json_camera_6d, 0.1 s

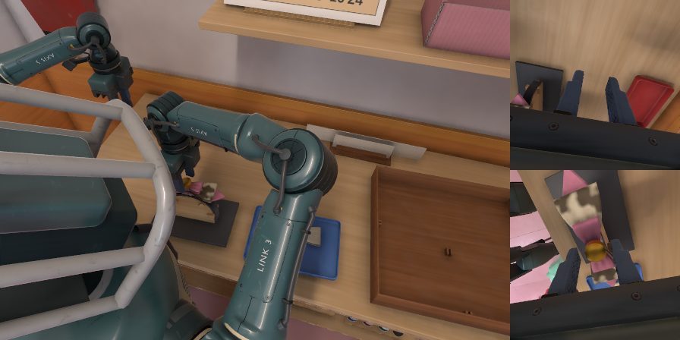R -168 23 764, -1 64 77, 34 -72 61, 40. L -343 -162 836, -1 63 78, 22 -76 62, 30. Base. Camera 783, 1 -63 -77
{"right": {"position": [-0.168, 0.023, 0.764], "rotation": [-0.941, -0.268, 0.206, 0.337, -0.719, 0.607], "gripper": 0.040}, "left": {"position": [-0.343, -0.162, 0.836], "rotation": [-0.975, -0.179, 0.132, 0.222, -0.757, 0.615], "gripper": 0.030}, "base": [0.000, 0.000, 0.000]}

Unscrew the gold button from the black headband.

{"right": {"position": [-0.168, 0.025, 0.765], "rotation": [-0.942, -0.267, 0.205, 0.336, -0.720, 0.608], "gripper": 0.040}, "left": {"position": [-0.343, -0.162, 0.836], "rotation": [-0.975, -0.178, 0.132, 0.222, -0.756, 0.615], "gripper": 0.030}, "base": [0.000, 0.000, 0.000]}
